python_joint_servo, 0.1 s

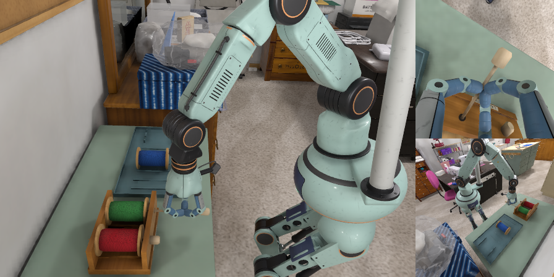R joints -36 33 103 -9 37 -55, 372 297 54, -1 0 -100, -15 99 0, 3, tips 0 -12 132, 7 4 133, -6 4 132. Torso joints 222. Camera 259 894 659, 9 -85 -52, -99 -13 5
arm.servo_j([-0.632, 0.574, 1.800, -0.156, 0.645, -0.968])
arm.gripper.move(0.003)
arm.move_thumb(0.000, -0.012, 0.132)
arm.move_index(0.007, 0.004, 0.133)
arm.move_middle(-0.006, 0.004, 0.132)
torso.move(0.222)

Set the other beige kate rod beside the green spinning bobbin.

arm.servo_j([-0.632, 0.575, 1.799, -0.157, 0.645, -0.968])
arm.gripper.move(0.000)
arm.move_thumb(0.000, -0.010, 0.131)
arm.move_index(0.003, 0.002, 0.130)
arm.move_middle(-0.003, 0.002, 0.130)
